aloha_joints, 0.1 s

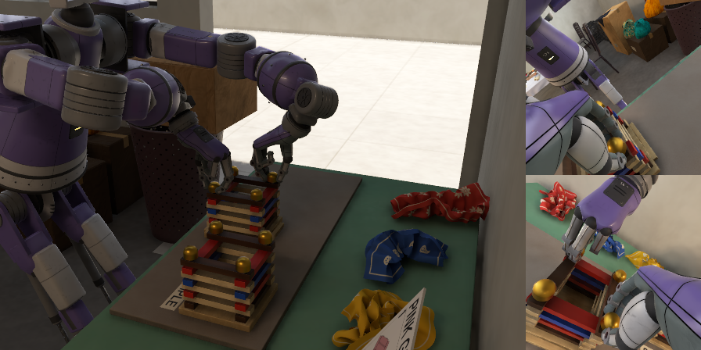R joints 114 27 -106 130 45 -92 114, 415 -24 138, -1 1 -100, 99 -10 -1, 17, tips 14 31 124, 25 63 125, 7 64 125, -10 43 55. L joints 110 6 -99 43 113 -112 -148, 516 76 137, 0 -1 -100, 99 -11 0, 17, tips 16 -31 124, 24 -64 125, 6 -63 125, -10 -43 56. Torso joints 444. Base. Camera 922 -1007 634, -34 85 -39, 93 37 1
[1.919, 0.111, -1.728, 0.750, 1.980, -1.950, -2.575, 0.18, 0.016, -0.031, 0.124, 0.024, -0.064, 0.125, 0.006, -0.063, 0.125, -0.010, -0.043, 0.056, 1.994, 0.466, -1.850, 2.266, 0.788, -1.601, 1.983, 0.18, 0.014, 0.031, 0.124, 0.025, 0.063, 0.125, 0.007, 0.064, 0.125, -0.010, 0.043, 0.055, 0.444, 0.000, 0.000, 0.000]

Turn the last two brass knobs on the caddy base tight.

[1.930, 0.067, -1.758, 0.750, 1.906, -1.995, -2.737, 0.03, 0.017, -0.055, 0.114, 0.022, -0.050, 0.121, 0.006, -0.051, 0.120, -0.010, -0.043, 0.056, 1.965, 0.394, -1.813, 2.218, 0.850, -1.750, 2.151, 0.02, 0.018, 0.055, 0.114, 0.022, 0.051, 0.121, 0.006, 0.051, 0.119, -0.010, 0.042, 0.056, 0.444, 0.000, 0.000, 0.000]
